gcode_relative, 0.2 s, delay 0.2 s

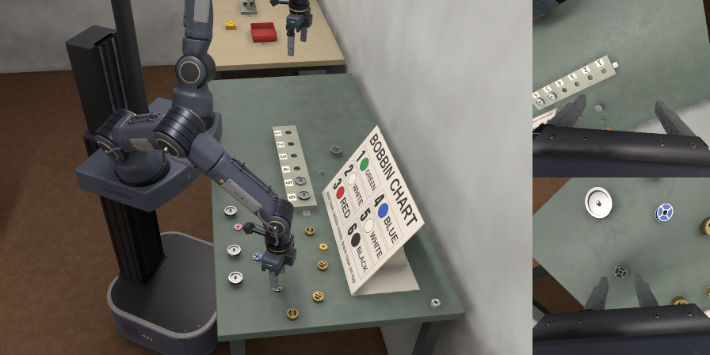R 559 -271 57, 0 0 -100, -1 100 0, 41. L 309 479 344, 0 0 -100, 0 100 0, 110. Base. Camera 889 -1094 1155, -31 70 -65, 91 41 0

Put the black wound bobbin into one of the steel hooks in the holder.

T1 G91 G1 X0.1 Y0.0 Z-8.9
